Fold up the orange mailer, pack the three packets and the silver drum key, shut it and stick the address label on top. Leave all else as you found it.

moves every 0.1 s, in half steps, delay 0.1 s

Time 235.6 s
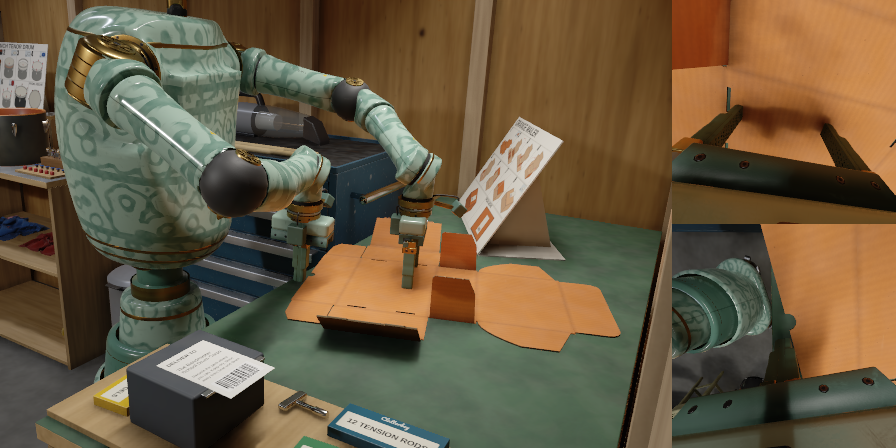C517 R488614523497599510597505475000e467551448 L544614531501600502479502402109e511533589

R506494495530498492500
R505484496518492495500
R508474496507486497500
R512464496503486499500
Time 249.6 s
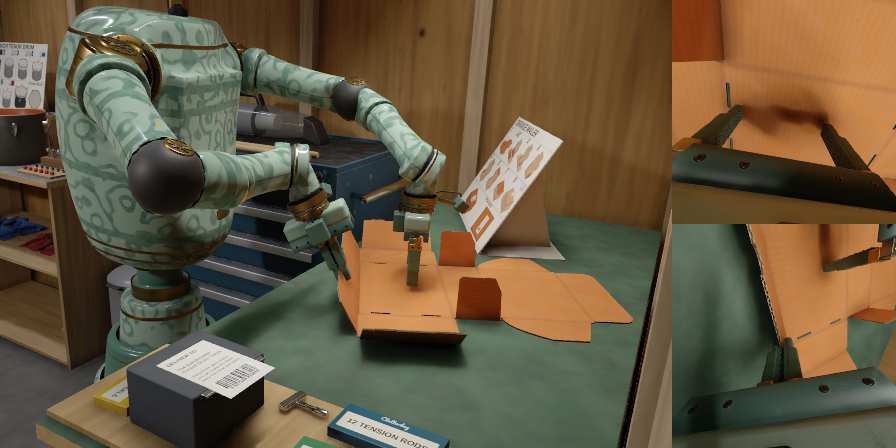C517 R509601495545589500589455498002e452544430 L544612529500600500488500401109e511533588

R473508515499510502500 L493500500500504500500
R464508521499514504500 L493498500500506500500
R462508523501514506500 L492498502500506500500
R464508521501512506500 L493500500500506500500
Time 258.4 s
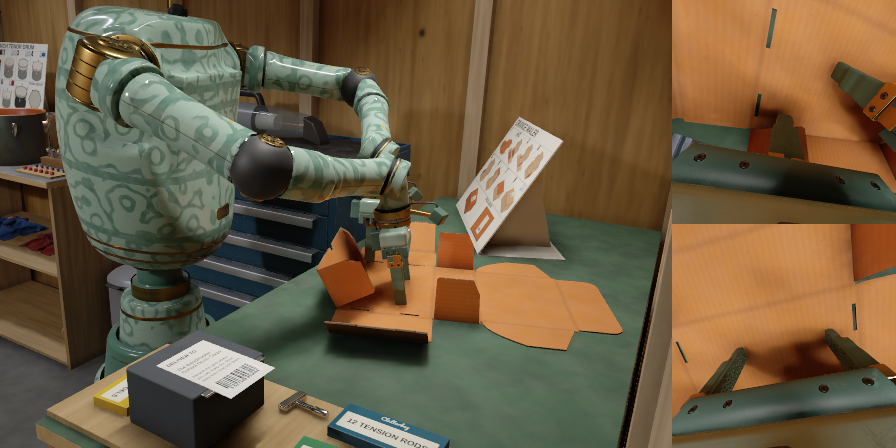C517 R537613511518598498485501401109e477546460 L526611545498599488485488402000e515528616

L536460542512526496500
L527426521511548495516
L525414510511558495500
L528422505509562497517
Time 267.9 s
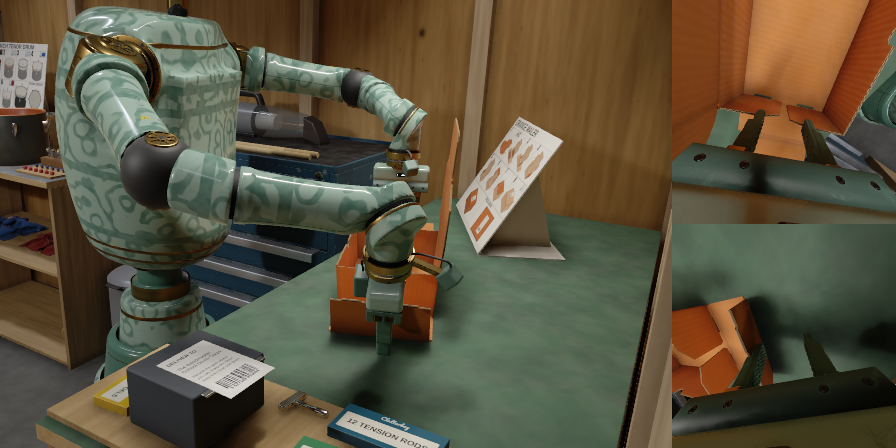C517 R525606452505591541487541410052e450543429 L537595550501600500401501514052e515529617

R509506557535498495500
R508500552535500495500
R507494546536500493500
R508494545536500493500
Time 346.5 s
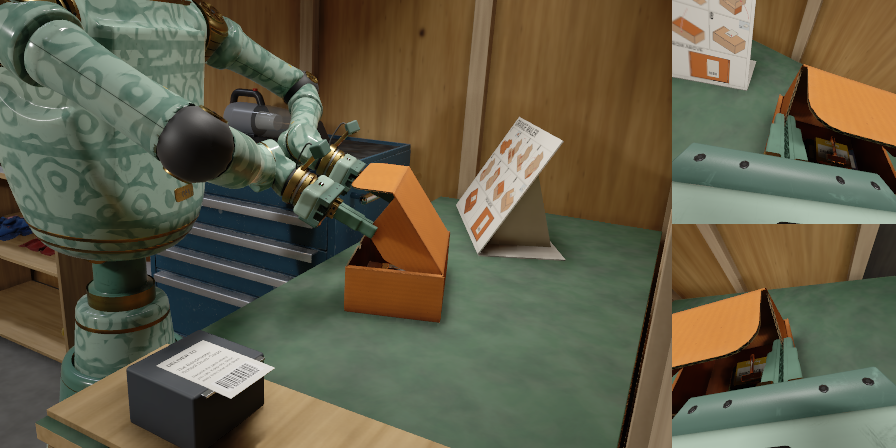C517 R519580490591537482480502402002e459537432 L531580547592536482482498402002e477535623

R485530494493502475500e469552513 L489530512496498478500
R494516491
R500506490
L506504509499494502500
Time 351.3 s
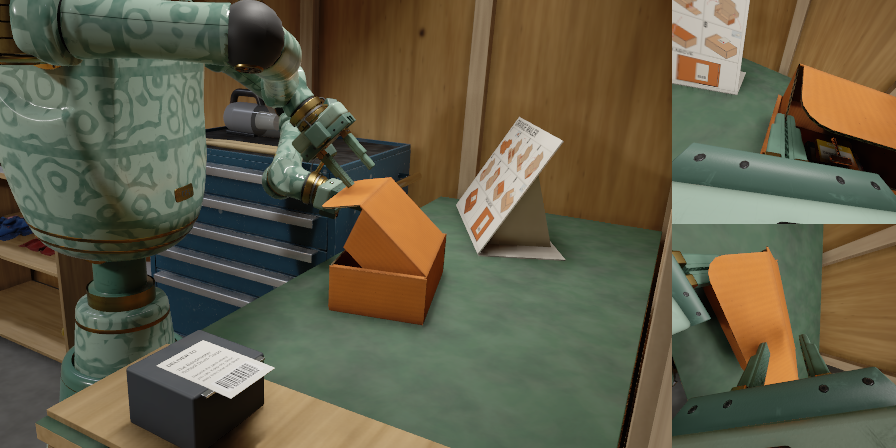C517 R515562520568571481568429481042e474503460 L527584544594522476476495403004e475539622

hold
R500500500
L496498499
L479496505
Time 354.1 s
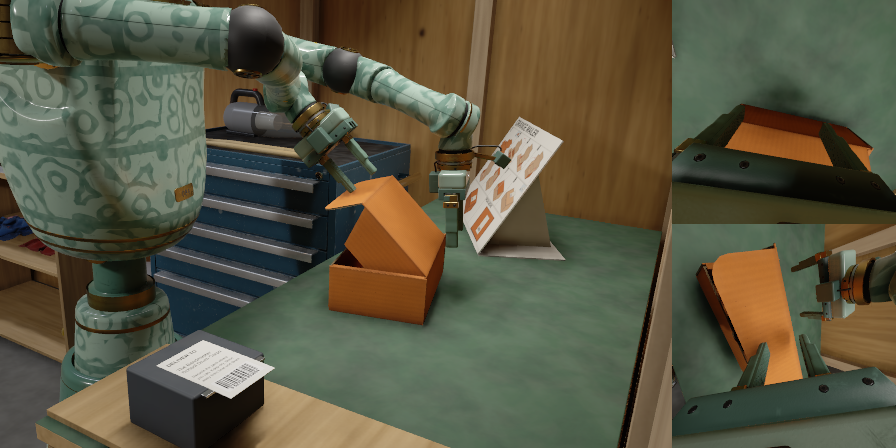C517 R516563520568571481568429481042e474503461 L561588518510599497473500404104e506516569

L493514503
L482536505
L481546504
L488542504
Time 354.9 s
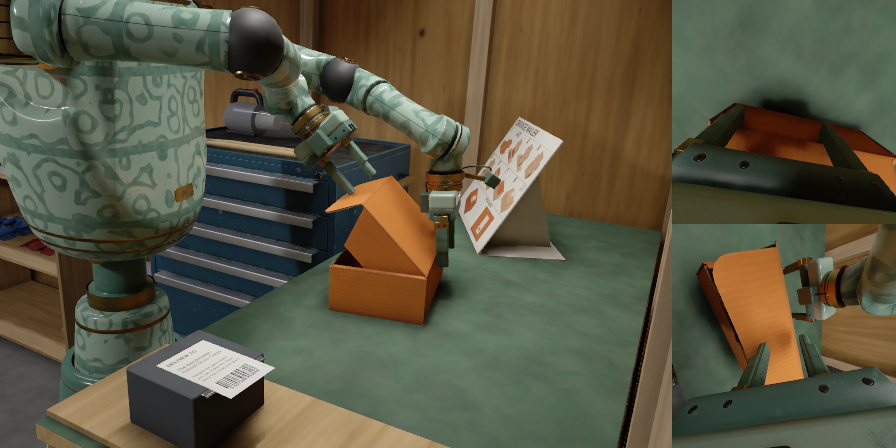C517 R515566520568571481568429481042e473505461 L558598519510599497473500404104e504521570

R506530499
R508536498
R511538495
R515532493
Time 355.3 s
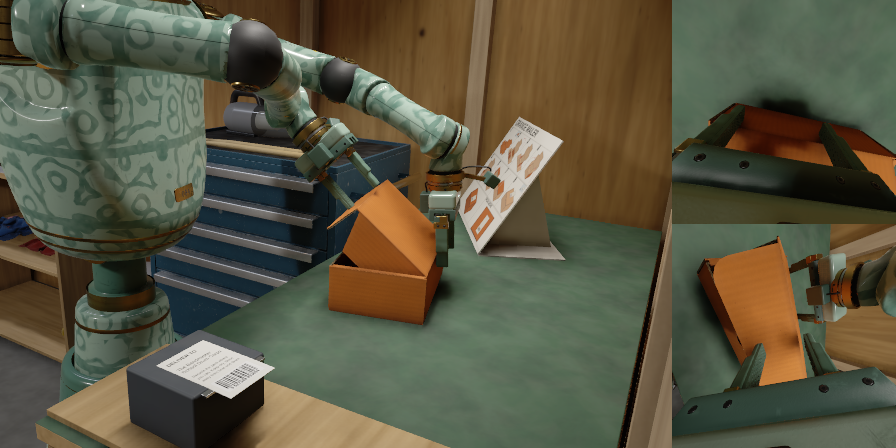C517 R517573520568571481568429481054e473509462 L558598519510599497473500404104e504521570

R517530493
R517532493
R511532495498500499497
R504528498
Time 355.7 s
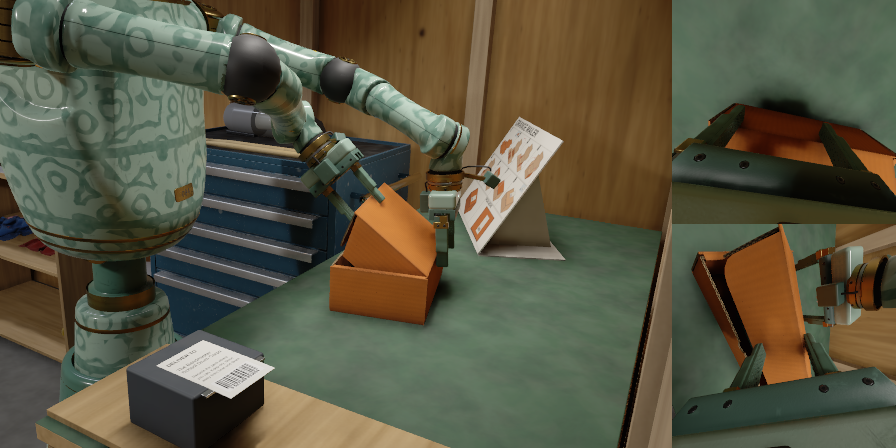C517 R520580519568571481568429481054e472514462 L558598519510599497473500404104e504521570

R498526499e494530501
R493526500500500500493e492536497 Le503494499
R490524500e493530500
R490518500
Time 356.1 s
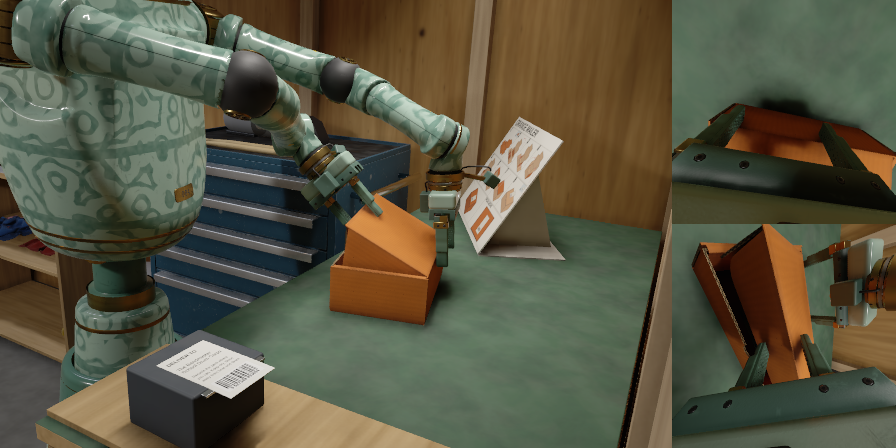C517 R519584519568570481568429481046e471520462 L558598519510599497473500404104e505520570

R493510500
R496504499
hold
hold
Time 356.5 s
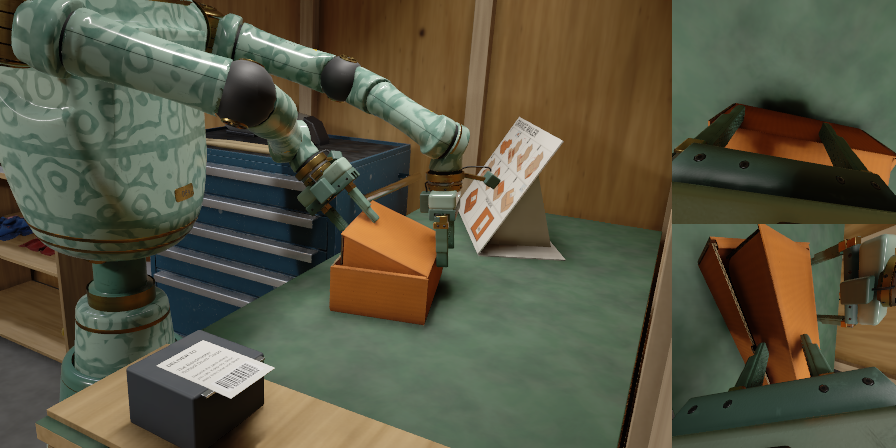C517 R518586519568570481568429481046e471521463 L558598519510599497473500404104e505520570

R482508505503502509522
R470516508505502518529
R470524508503500514500
R479530505
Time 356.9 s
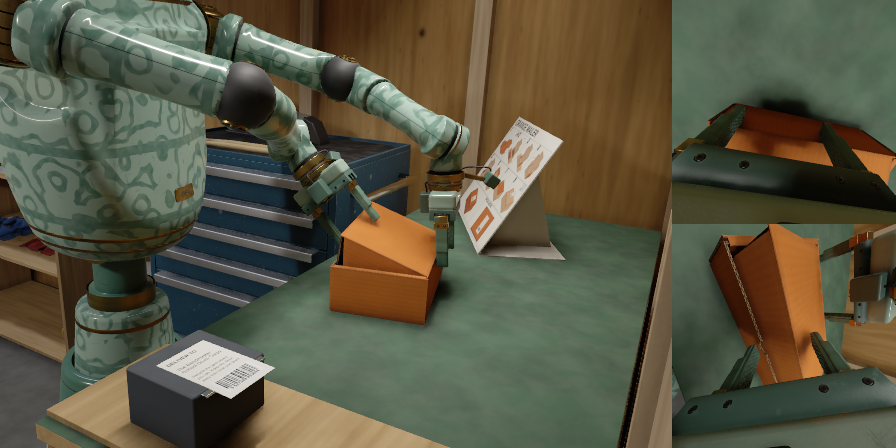C517 R514588520563576482573435479075e470522463 L558598519510599497473500404104e505520570

R485536504e488532504
R491536503e484542499
R492534502
R494532501
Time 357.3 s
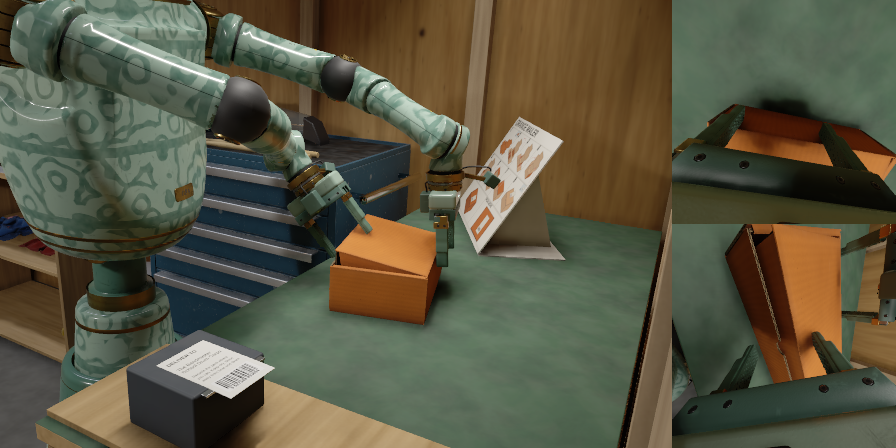C517 R511596521562576482573435480075e467529463 L558598519510599497473500404104e505521570

R497526501
R497518501
R498508499
R498504499
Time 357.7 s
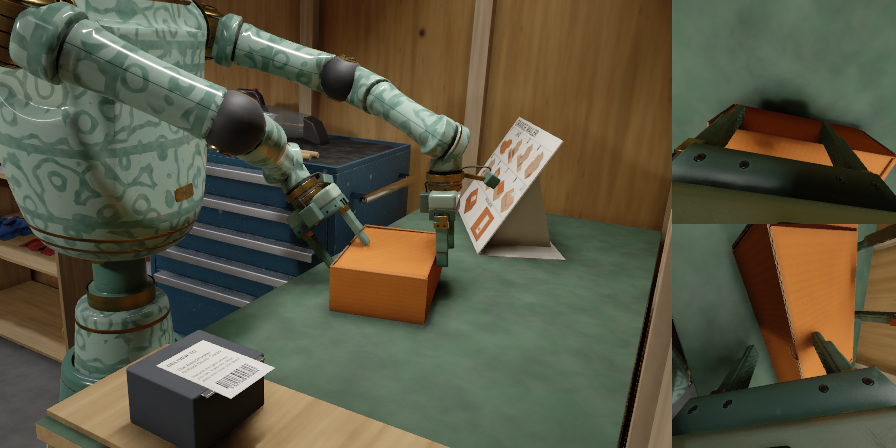C517 R511600521562576482573435480075e466531464 L558598519510599497473500404104e505520570

hold
hold
R492458502 L500488500
R486418503506502502493 L503476499
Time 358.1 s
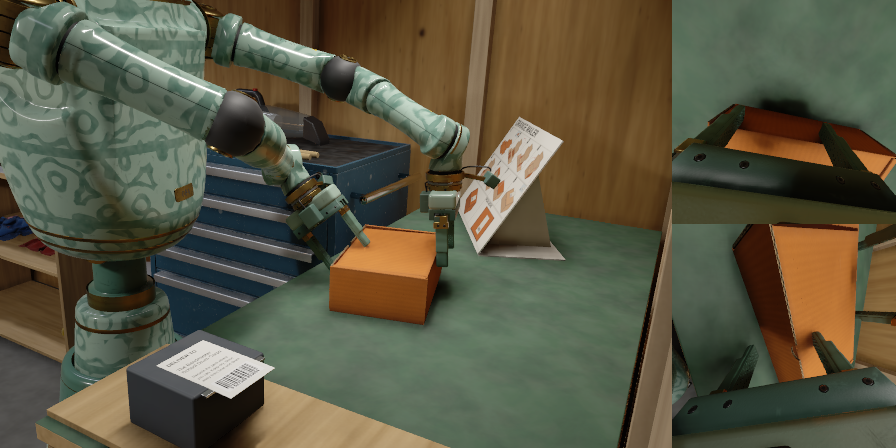C517 R510598521562576482573435480075e467530463 L558597519510599497473500404104e505520570

R488412492528506505500 L503470499
R491432482552512509492 L501472498
R494448474565516508500 L502472497
R494456469570518507493 L504472498
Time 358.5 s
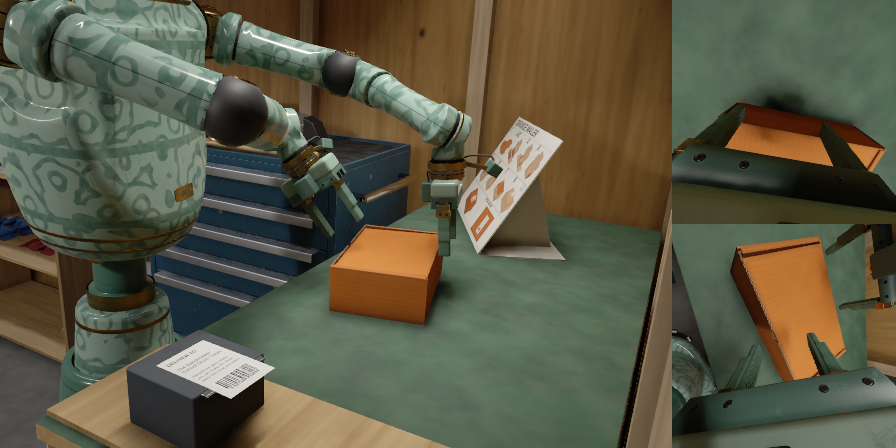C517 R508582518558582503574449456062e468525445 L559591519510599497473500404104e506517571

R492462465570520507500 L500472500
R493462461569522509492 L498472503500500500495
R492462455570522507500e435524387 L494472508
R493462451570524507493 L490474510502500501494
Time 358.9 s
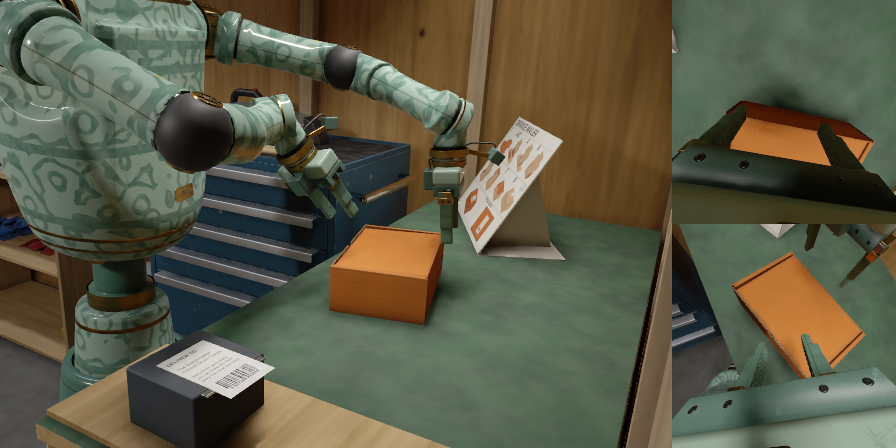C517 R507575510555576534567484427047e458530421 L559586520510599497473500404099e506514573

R489462446569524506500 L488478514501500503500
R489462439570526505500 L486480517501500503494
R487460428569526502500 L484482516
R484458418569524499500 L484482516502500501494
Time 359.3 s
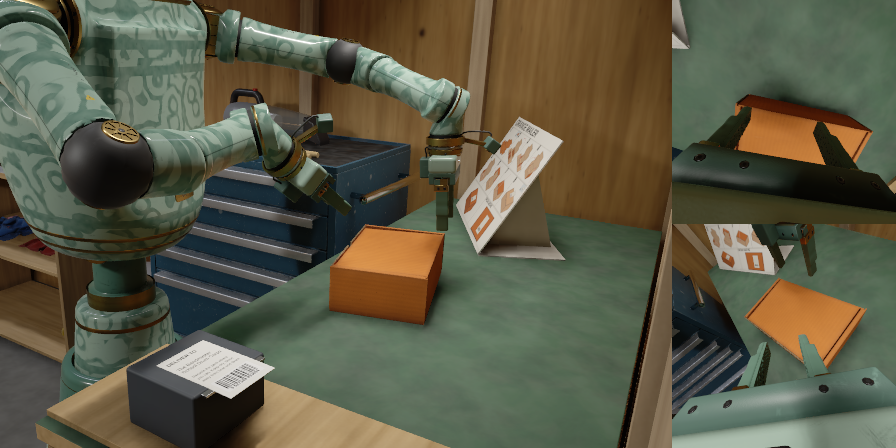C517 R504567498561556556552526419040e437537402 L556582523509600498473500404087e506511579

R482458407567520495500 L483482517
R482458400559516492500 L483482517501498503494
R481460397548512490500 L485484519
R480464396540508489500 L486484517501500503495
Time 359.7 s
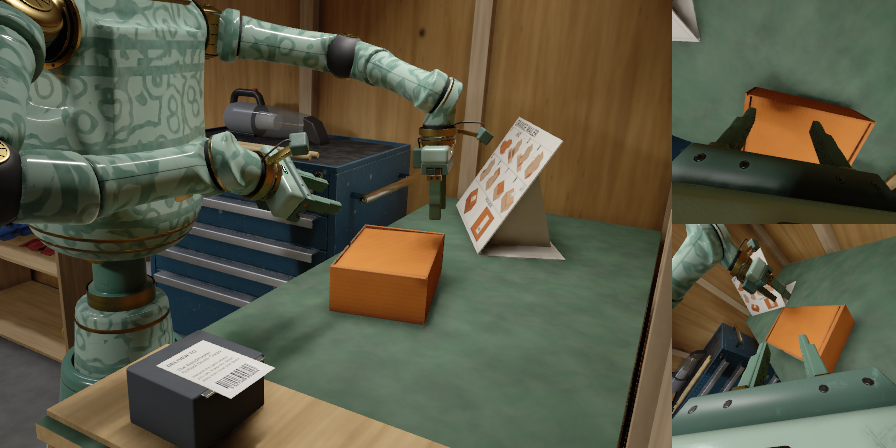C517 R500558475570525567544558432040e412536389 L552578527508600498474500403070e506509584

R480468396532502488500 L486482517
R480470396525498488500 L484482516501500503494
R479472393518494488500e456426469 L483482517
R478476395511492491500 L484484516501500503494
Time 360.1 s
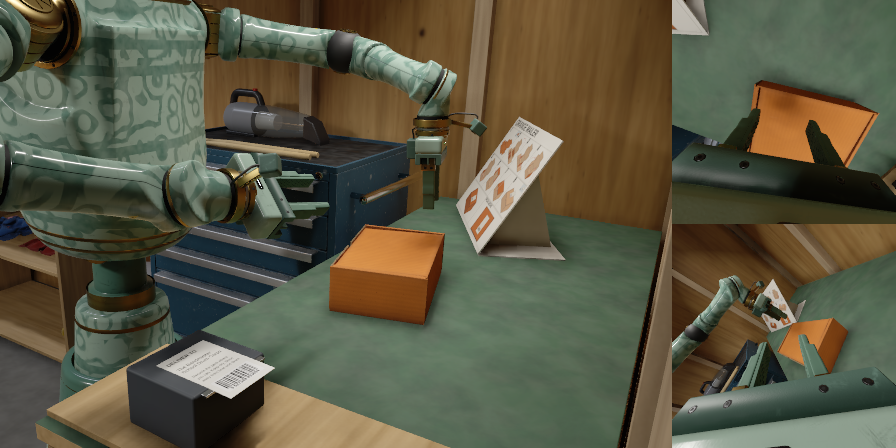C517 R496553456571510570549565442040e399522381 L549574530507600498474500403064e505507589

R474480397508488496500 L486482517
R475482395507486497500 L483482517502500501495
R474484394506484502500 L485482519
R471486395504484505500 L484482516501500503494
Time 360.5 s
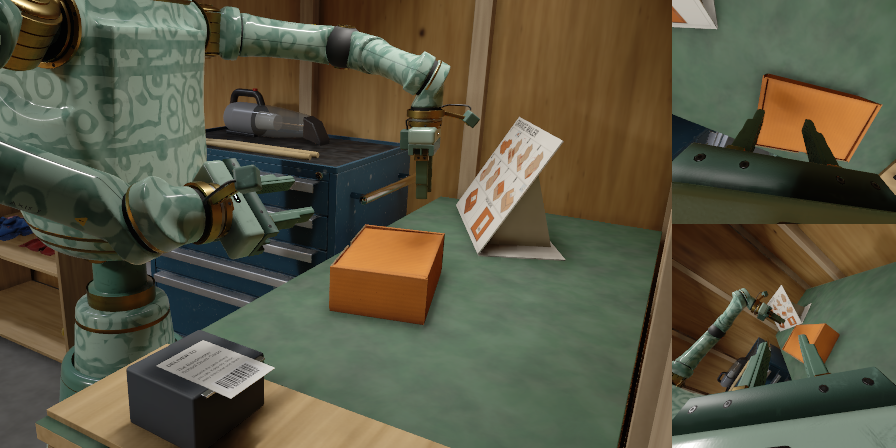C517 R491550434564505577555567450040e393512379 L546571533506600499474500403053e505504593

R469490398505486511500 L484482516
R468492395507488515500 L483482517501500503494
R469496398512490518500 L485484519
R465498396517492524500 L486482517501498503494
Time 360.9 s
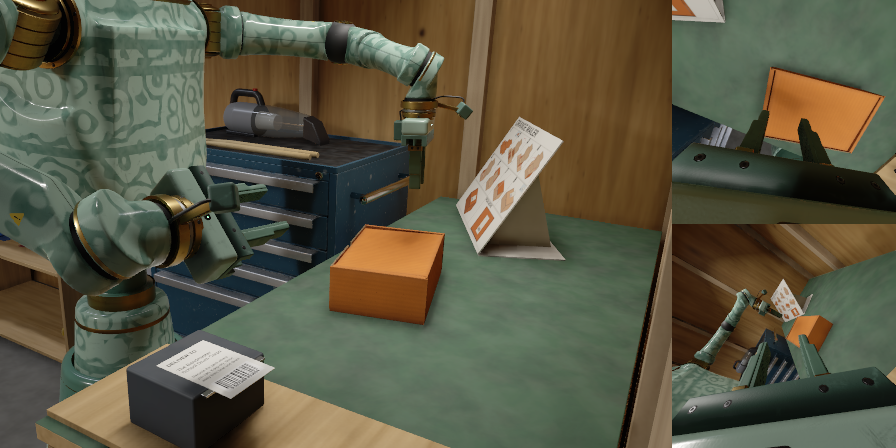C517 R484549410555507583550577460040e391510379 L542567537504600499474500403035e503502598

R463502399522494528500 L484482516
R462504401528496529500 L484482516502500501495
R459504401535498537500 L486484517
R459504408536500540500 L486484517501500503500
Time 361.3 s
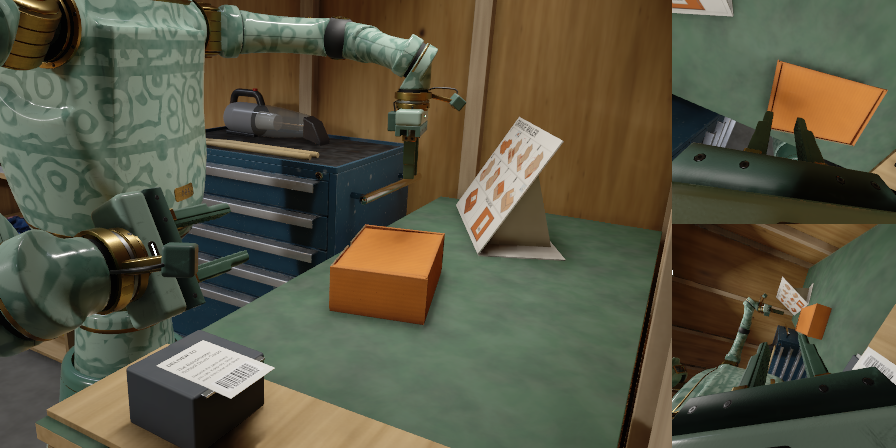C517 R477550391552503585534591476040e395512379 L540564540504600499475500403030e502500602

R474502443523500526500 L490490510
R492498480 L495496504
hold
R499498502500500500500
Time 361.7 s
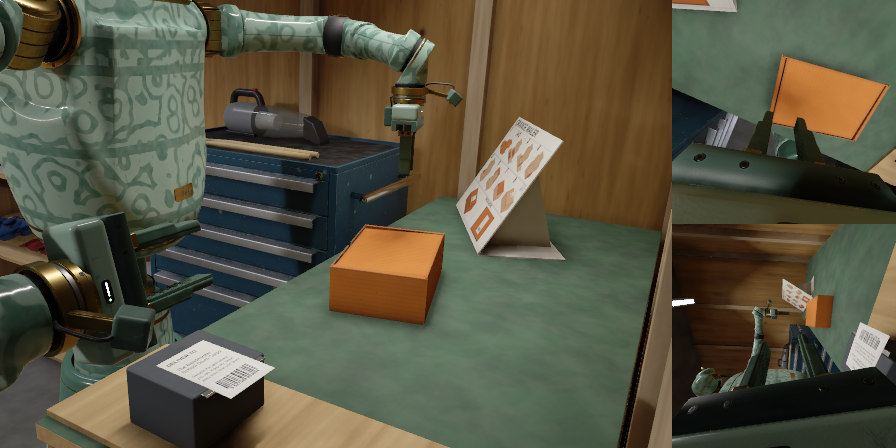C517 R474551384552500585523596486040e398514379 L538563541503600499475500403030e501499603

hold
hold
R500500500 L500500500
R500510500e503512499 L500510500e502508501
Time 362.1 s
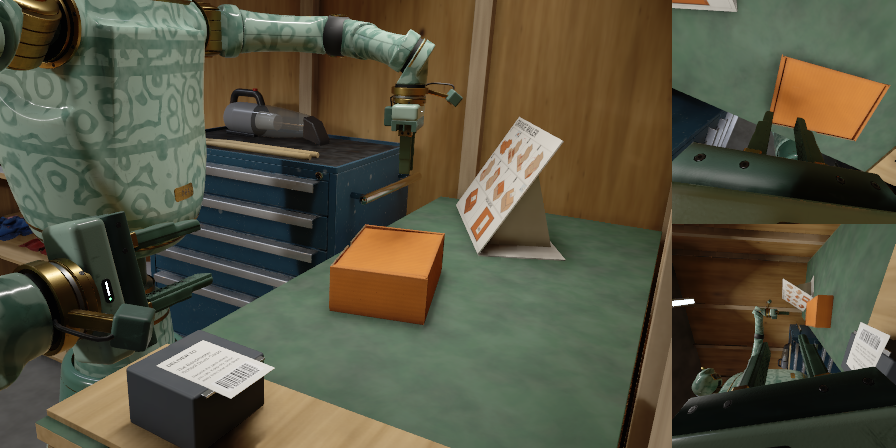C517 R474551384552500585523596486040e398514379 L538563541503600499475500403030e501499603

R502526501e498532499 L500528500e503528502
R502544501e498550499 L500544500e507546505
R501554498501500503500e498556499 L502552501e507556505
R501550498e498554499 L502550501e507554505
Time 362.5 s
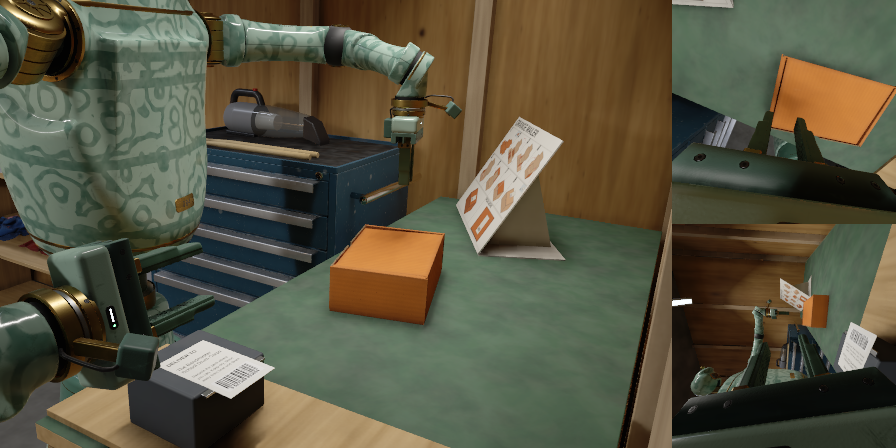C517 R474559384552500585522597486040e398523379 L539571541503600499475500403030e502507604

R499542502500500500500e497548498 L499544502e507548505
R497536501e495542497 L499538502e507544505
R497534501e492540497 L499534502e507542505
R500524500e491534496 L497524501e508536506
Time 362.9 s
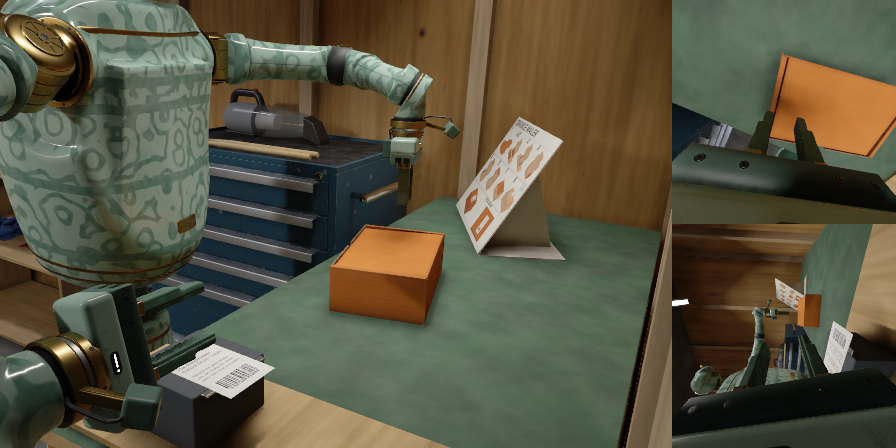C517 R474568384552500585522597486040e397533379 L539580541503600499475500403030e504517605

R499508502e492518497 L498506499e504518505
hold
R497496501498500499500 L499496502
hold
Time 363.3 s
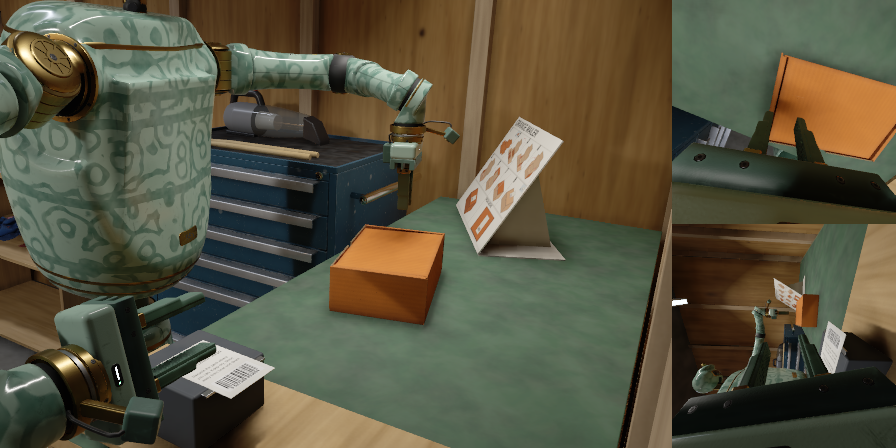C517 R474569384552501585522597486040e396535379 L538581541503600499475500403030e504519605

hold
R501538503
R499574504501498498500
R499592504503498499500
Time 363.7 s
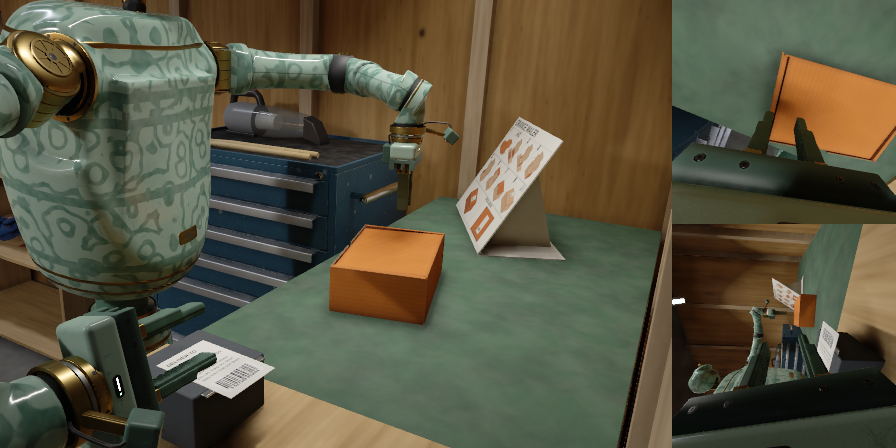C517 R474576384552500586523596486040e399540380 L538581541503600499475500403030e504520605

R503588507
R511566522
R519542535
R525520544
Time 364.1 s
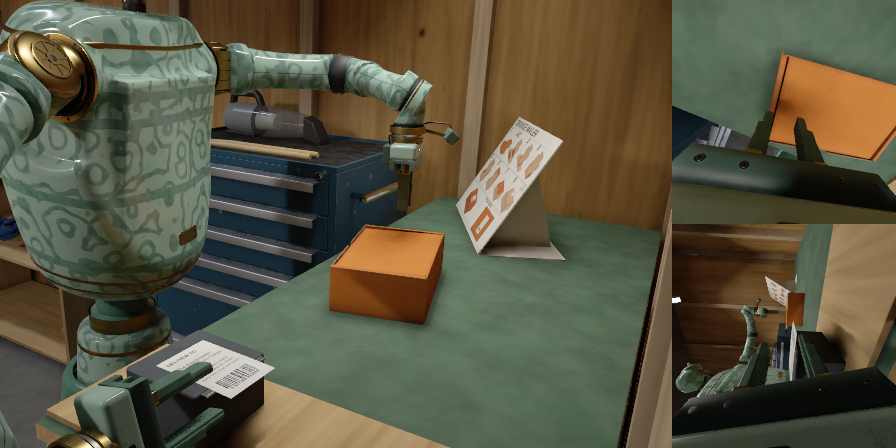C517 R477591389551499586523596487040e406549383 L538581541503600499475500403030e504520605

R525508544
R517502529
R506500509
hold
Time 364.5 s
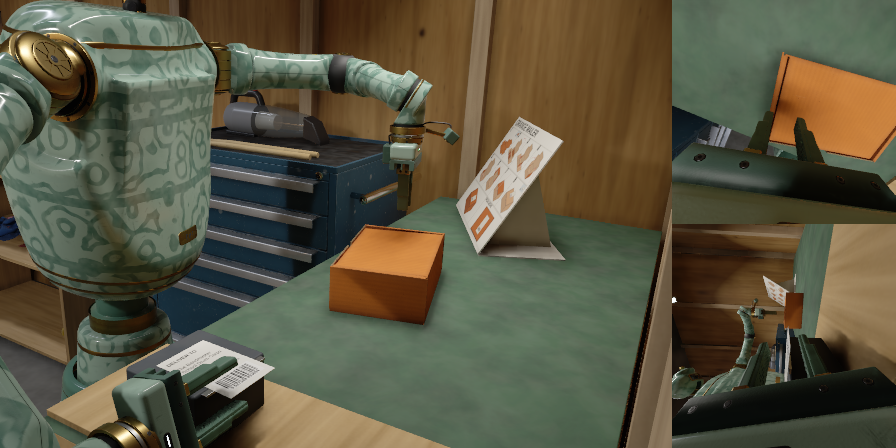C517 R480592394551500586523597487040e405550384 L538581541503600499475500403030e504520605

R500498500500500500460
hold
hold
hold
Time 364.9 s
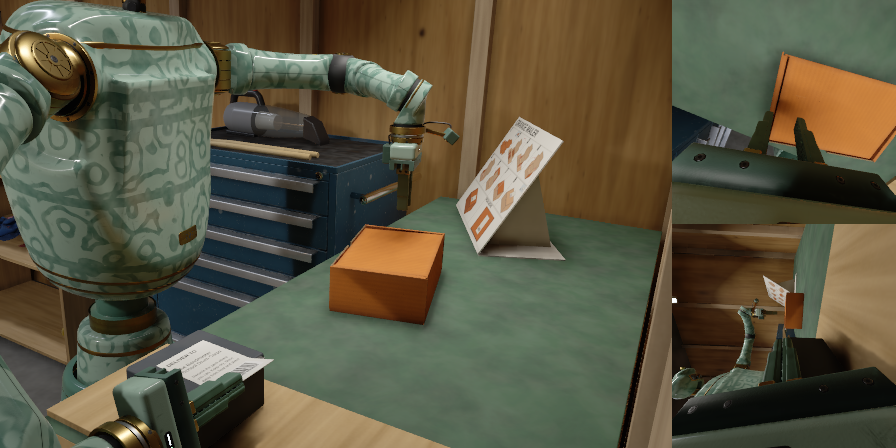C517 R480591394551499586523597487000e405550383 L538581541503600499475500403030e504520605

hold
hold
R498482499
R500462500
R500438500
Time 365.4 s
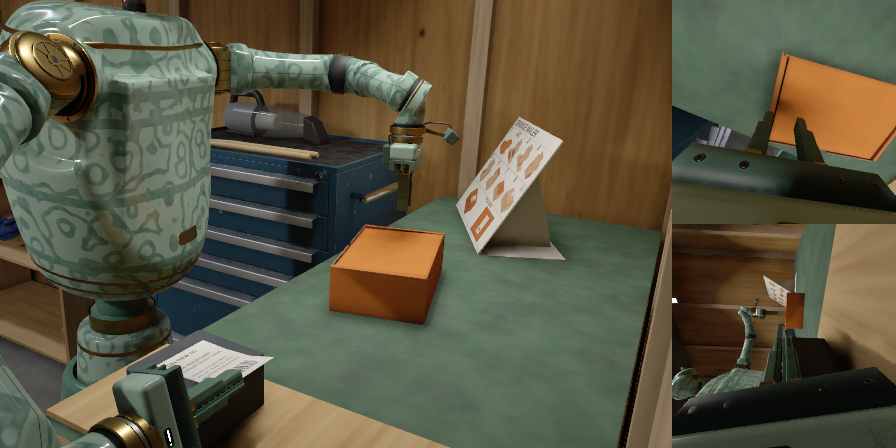C517 R480588394551499586523597487000e403547382 L538581541503600499475500403030e504520605

R497426501
R497414501
R499414502
R500444500
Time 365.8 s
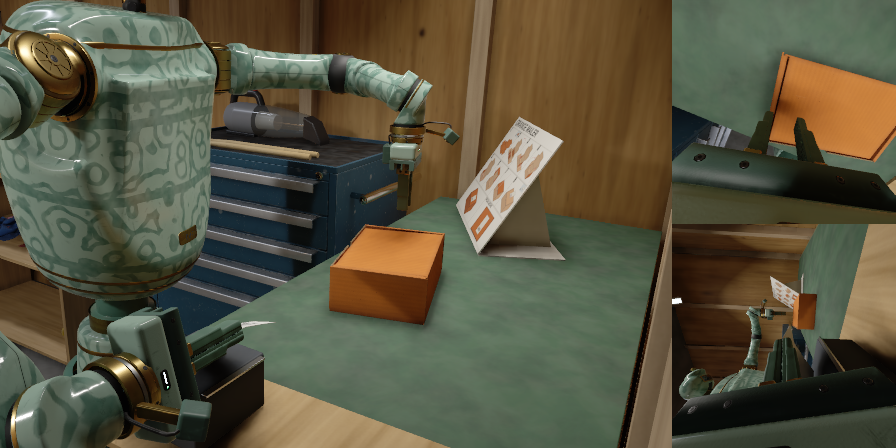C517 R480571394551500586522597487000e396536379 L538581541503600499475500403030e504520605

R498478499
hold
hold
R520500541500496500500
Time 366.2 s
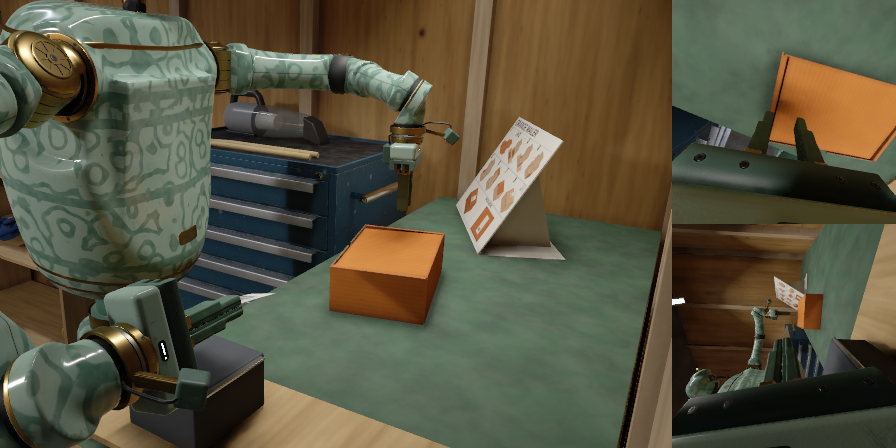C517 R480569394551500586523597487000e395535379 L538581541503600499475500403030e504520605

R542500580500494500500
R554500598500492500500
R553500595500492500500
R552500594500492500500
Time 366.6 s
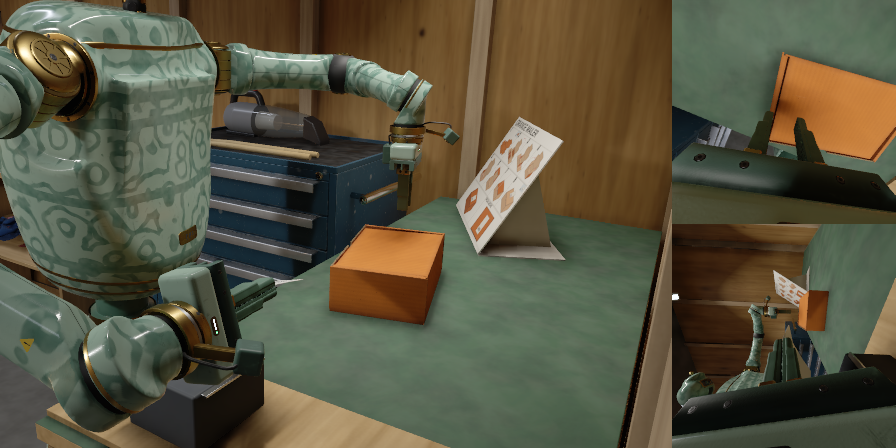C517 R490569412546500589523597488000e399539379 L539581541503600499475500403030e504520605

R550500596500492500500
R551500599500494500500
R551500599499494502500
R550500596499492502500
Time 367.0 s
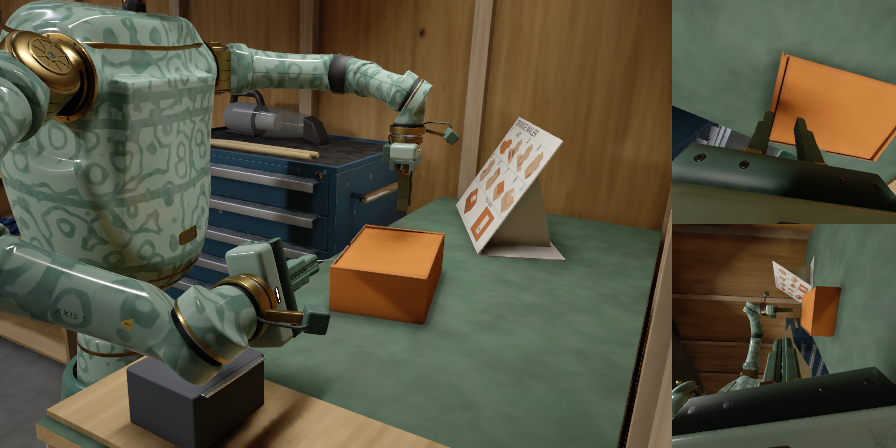C517 R502569435541500591524597490000e408545382 L538581541503600499475500403030e504520605

R552502597500492500500
R553504595500494500500
R554504598500494500500
R550504596499494502500
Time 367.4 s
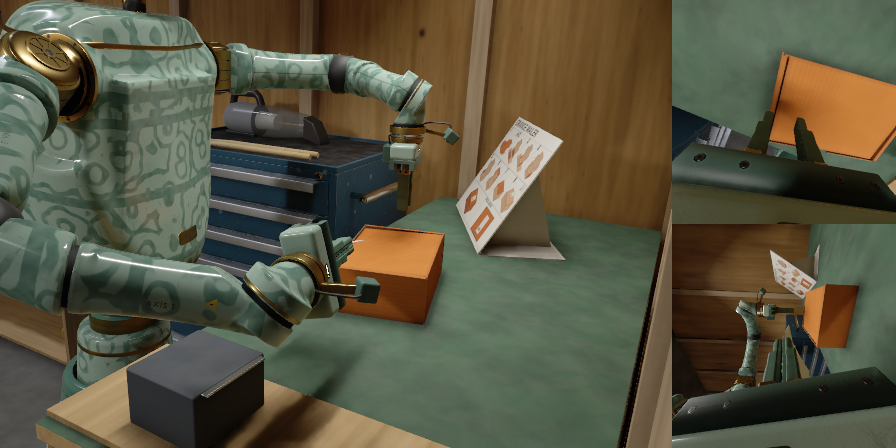C517 R511569453536499593524597491000e422552388 L538581541503600499475500403030e504520605

R550506596499492502500
R553506595500492500500
R553506595498494499500
R552506597498494499500
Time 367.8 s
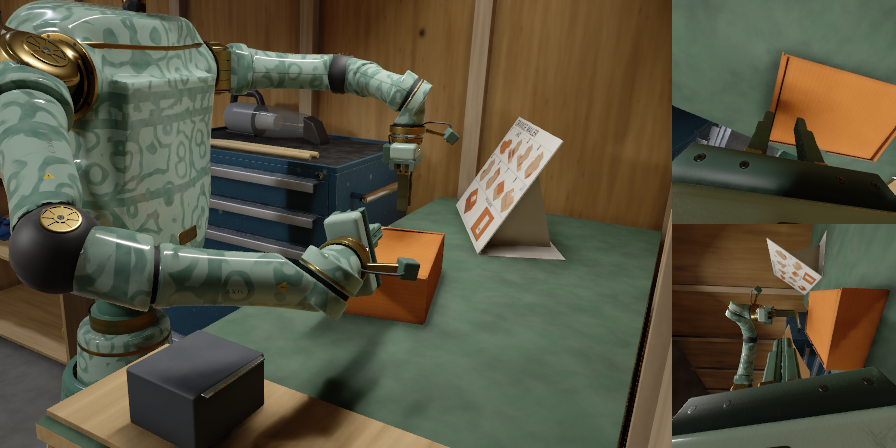C517 R522570473531499595525597493000e437556398 L539581541503600499475500403030e504520605

R550506596500494500500
R552506597499494502500
R549506590497494501500
R532504559
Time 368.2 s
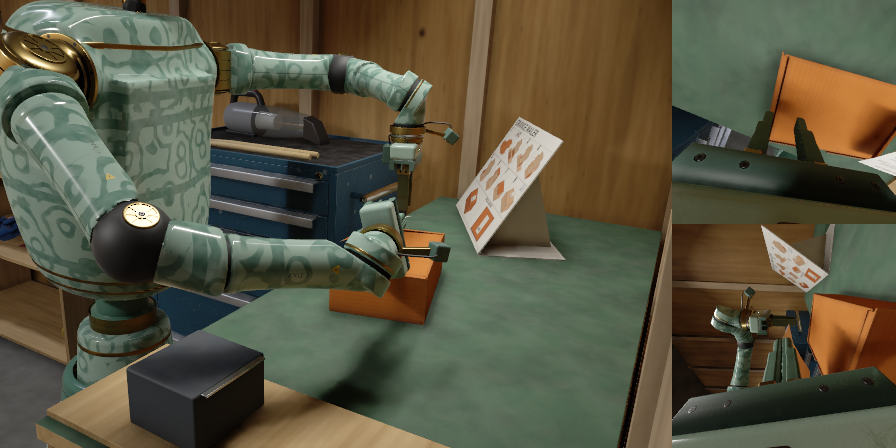C517 R533571493525500597525597494000e452557412 L539581541503600499475500403030e504520605

R511502522
hold
R498500499500500500500
hold
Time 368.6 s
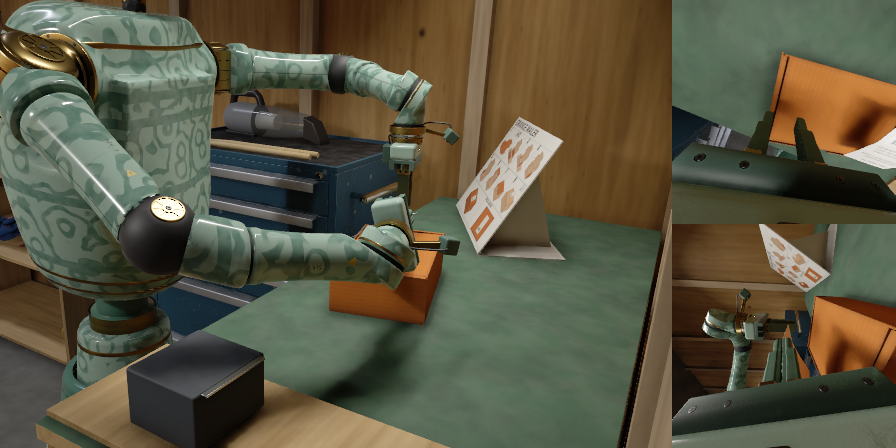C517 R534571495525500597525597494000e454557415 L538581541503600499475500403030e504520605

hold
R506538509500502500500 L491502472
R510570517 L481504440
R510568514 L478506426
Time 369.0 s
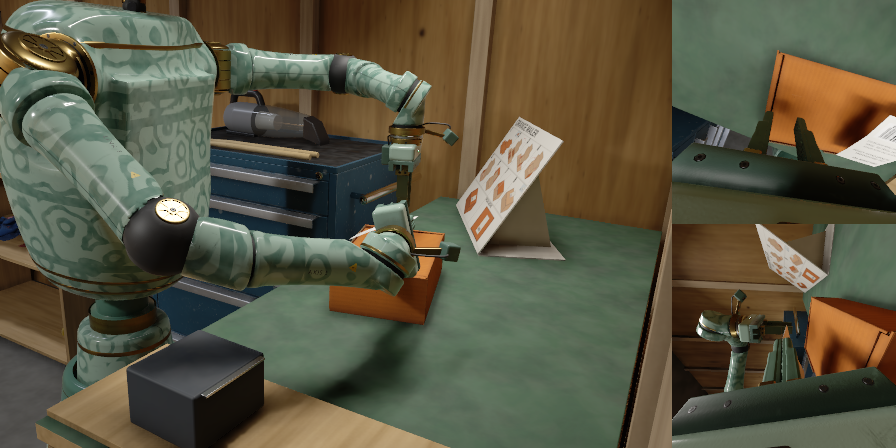C517 R535579497526500597525597494000e455560420 L537582535503600499475500403030e506520601

R509540504 L480504427
R507526500 L477502428
R506520499 L477502428498502499500
R504516498 L479504429
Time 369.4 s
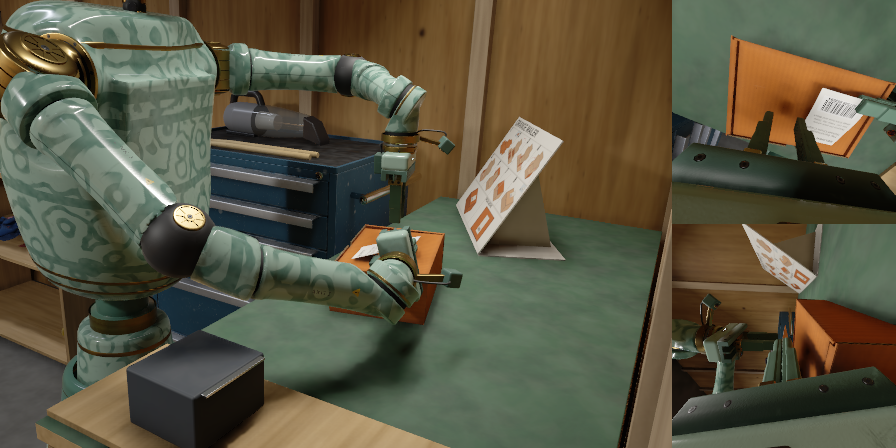C517 R537586498526500597525597494000e457562425 L532583518503600499474500403030e510520589

R503512499 L479510429
R500508500 L481536433
L481562443
R500500500 L488556468502500497500
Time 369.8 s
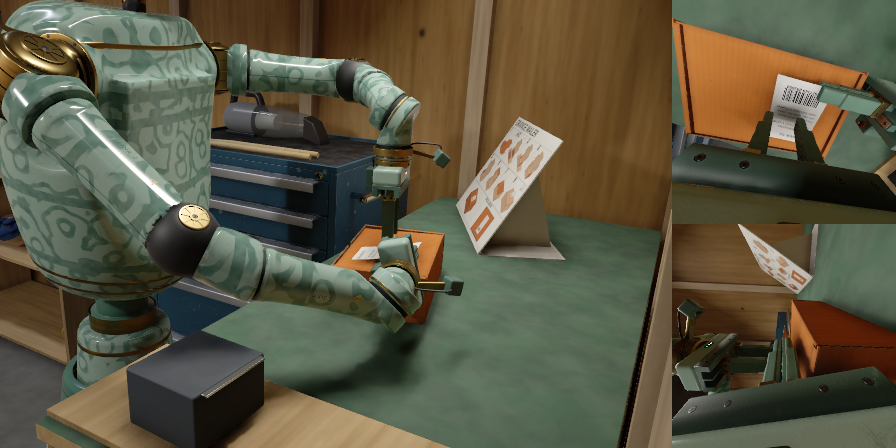C517 R538588498526500597525597494000e458562427 L529590506503600499474500403030e512524576

R500496500500500500512 L496534488503500492500
R499488502 L500518500
R499492494
R490488462
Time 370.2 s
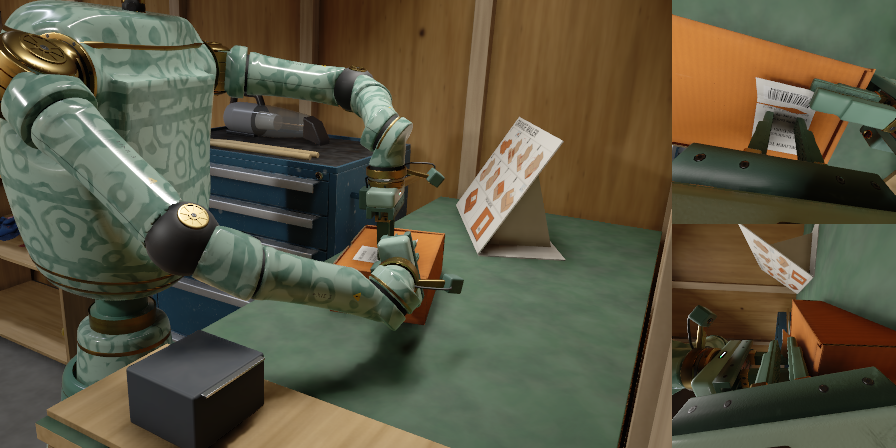C517 R537587497526500597525597493012e457562426 L528594505506600500474502403030e512526574

R479478425
R473464409
R477452411
R478444416 L502504501501500498500
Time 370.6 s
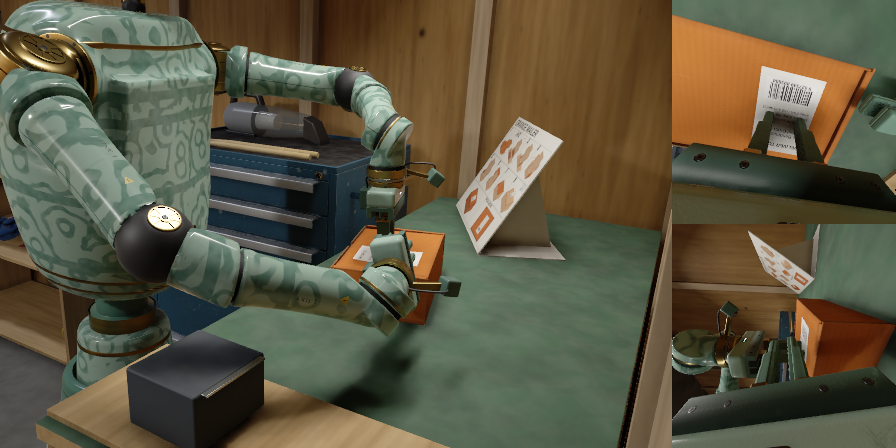C517 R533580480526500596525597493012e451559412 L528594505506600500474502403030e512526574

R478446424
R485464451
hold
hold
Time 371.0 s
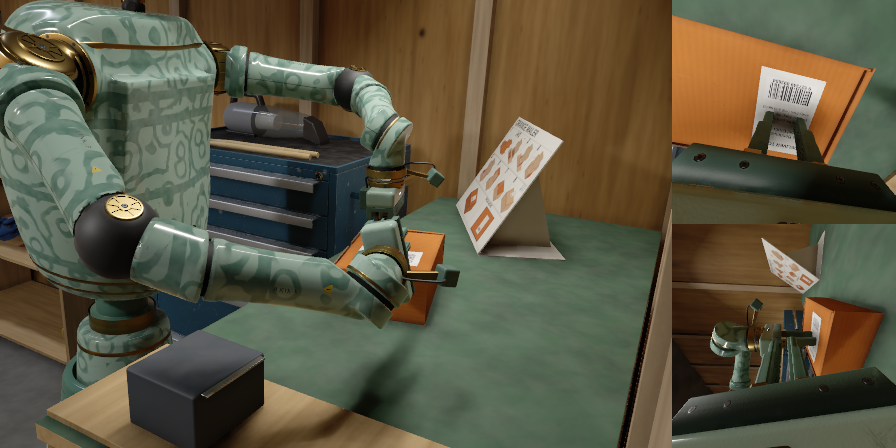C517 R530573470526500597525597493012e447554404 L528594505506600501474502404030e512526573

hold
L502506501495500507500
L502506501494500513500
L501492503498500506500
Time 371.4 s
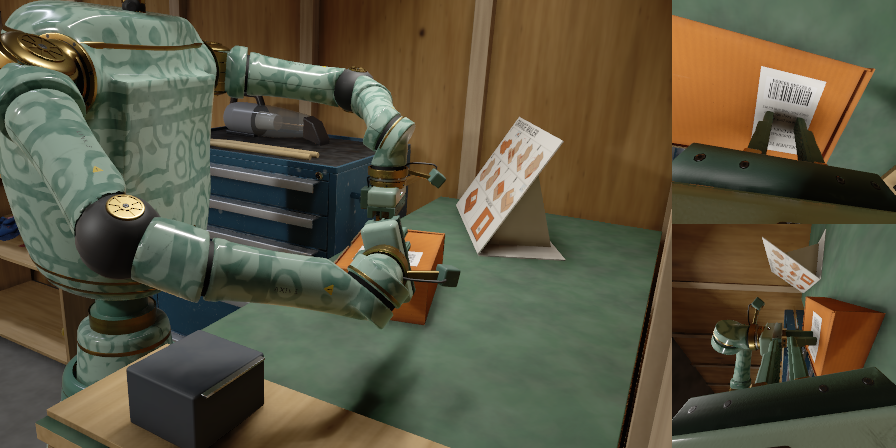C517 R530573470526500597525597493012e447554404 L528594505502600498474499404030e512527574

L504480501502500497500
L521482495
L533496491
L527516492502500497500
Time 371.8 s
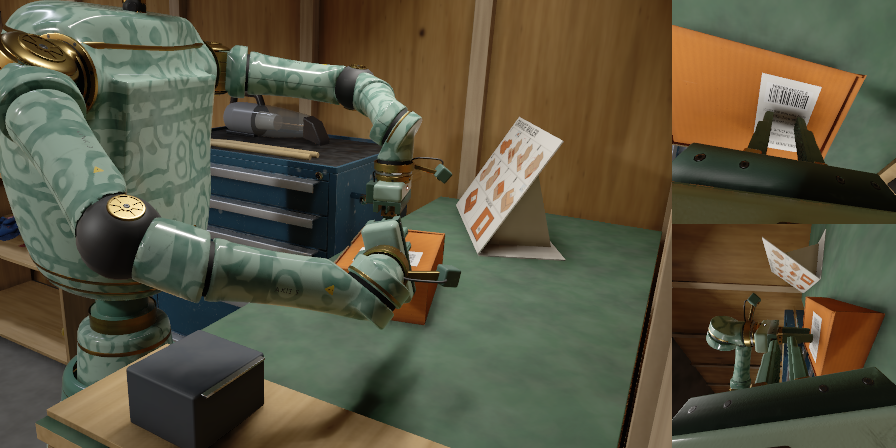C517 R530573470526500597525597494012e447554404 L533592504503600500474500403030e512525572

L511522498502500494500
L500516500497500501500
L499506502494500508500
R500500500 L499494502498500506500
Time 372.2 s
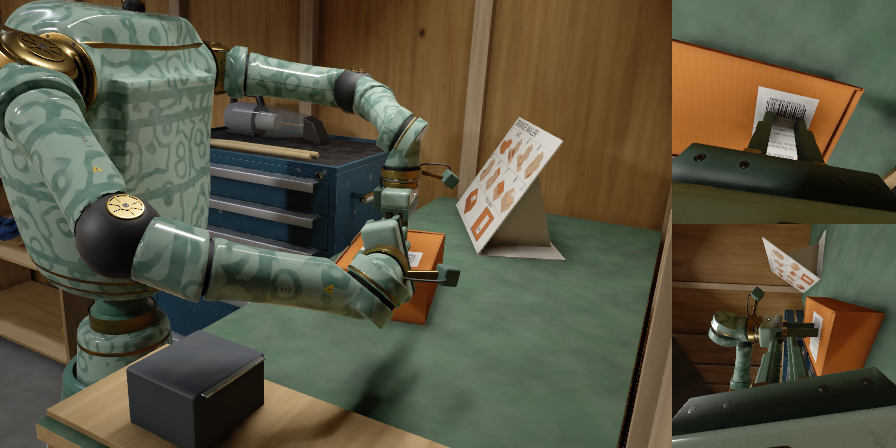C517 R530573470526500597525597494012e447554404 L534594503503600498474499404030e512527572

L502480501501500498500
L518482495
L533496491
L527516492502500497500
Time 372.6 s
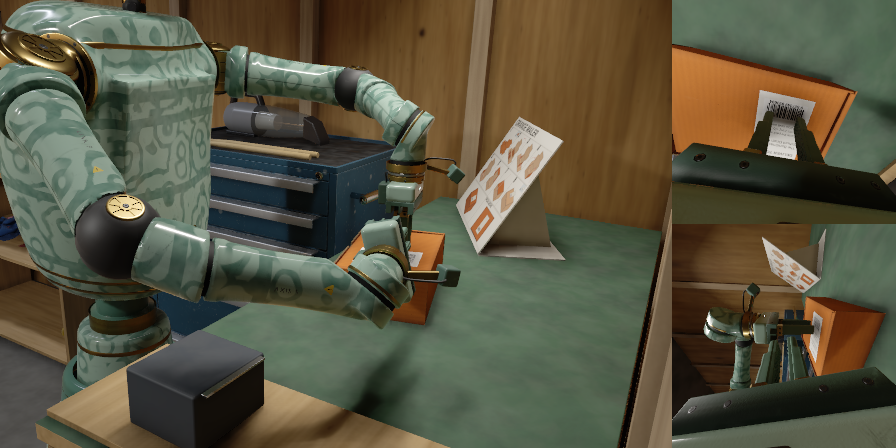C517 R530573470526500597525597494012e447554404 L538592502503600499474500404030e512526570

L512524496503498495500
L500516500499500502500
L497506501494500508500
L497494501497500505500
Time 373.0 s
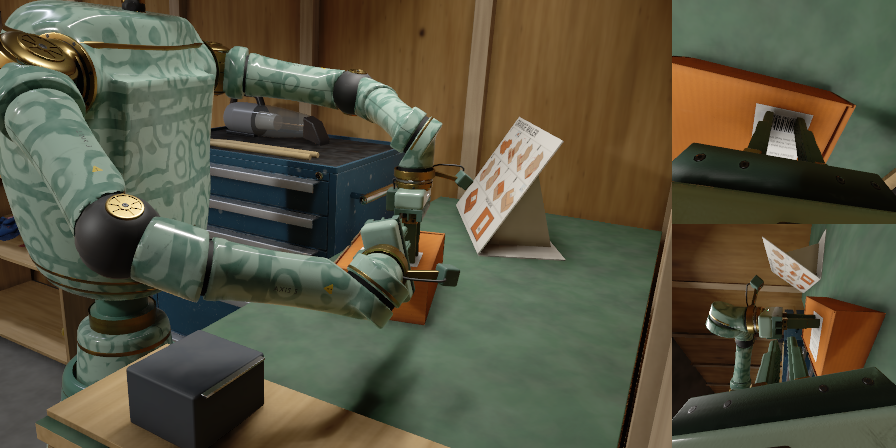C517 R530573470526500597525597494012e447554404 L539594502502600499474499403030e512527568

L493480503501500498500
L469480510
L439492518
L425504524
